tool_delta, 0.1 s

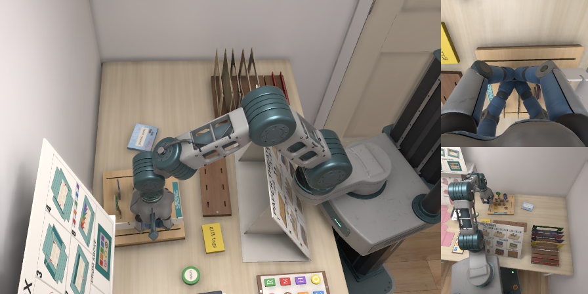R -98 1125 577, 0 100 7, -79 -4 61, 4, tips 0 -12 156, 12 0 156, 0 11 156, -11 0 156. Base. Camera 2017, 6 80 59, 100 -7 0

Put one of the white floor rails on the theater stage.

R505503519499501499496t500511494i480499488m502482489r518499489 B500500500
